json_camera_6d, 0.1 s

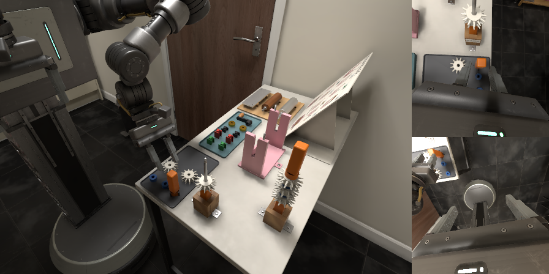R -336 -53 427, 1 77 63, -56 53 -64, 110. L -107 70 614, 37 90 21, -75 43 -51, 40. Base. Camera 562, -1 -77 -63
{"right": {"position": [-0.336, -0.053, 0.427], "rotation": [0.828, 0.349, -0.439, -0.560, 0.528, -0.638], "gripper": 0.110}, "left": {"position": [-0.107, 0.070, 0.614], "rotation": [0.549, -0.033, -0.835, -0.748, 0.427, -0.508], "gripper": 0.040}, "base": [0.000, 0.000, 0.000]}

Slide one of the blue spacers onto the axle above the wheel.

{"right": {"position": [-0.336, -0.052, 0.427], "rotation": [0.828, 0.349, -0.439, -0.561, 0.529, -0.638], "gripper": 0.110}, "left": {"position": [-0.126, 0.092, 0.641], "rotation": [0.567, -0.043, -0.822, -0.729, 0.439, -0.525], "gripper": 0.040}, "base": [0.000, 0.000, 0.000]}
